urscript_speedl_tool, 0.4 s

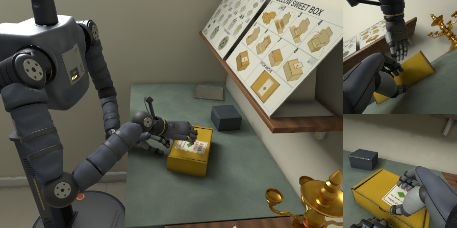R 71 610 818, 25 84 48, 96 -27 -4, 50, tips 12 9 125, 21 74 126, 4 74 125, -12 74 122, -27 77 109. L -6 682 823, 86 47 -20, -46 88 11, 29, tips 15 -27 125, 21 -73 126, 4 -70 126, -13 -68 122, -28 -70 109. Base. Camera 717, 2 53 85, 100 -4 0

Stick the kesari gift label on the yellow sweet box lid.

speedl(in_tool([0.006, -0.022, -0.145, 0.00, 0.00, 0.00]), a=5) # right
rq_move(0) # right
set_thumb([0.007, -0.032, -0.002]) # right
set_index([0.000, 0.054, -0.002]) # right
set_middle([0.000, 0.062, 0.001]) # right
set_ring([0.000, 0.064, -0.001]) # right
set_little([-0.001, 0.046, -0.015]) # right
speedl(in_tool([-0.068, 0.007, -0.082, 0.00, 0.00, 0.00]), a=5) # left
rq_move(2) # left
set_thumb([0.000, 0.076, -0.002]) # left
set_index([0.000, -0.060, 0.000]) # left
set_middle([0.000, -0.070, 0.001]) # left
set_ring([0.001, -0.072, 0.001]) # left
set_little([-0.001, -0.066, -0.014]) # left
set_base([0.000, 0.000, 0.000])
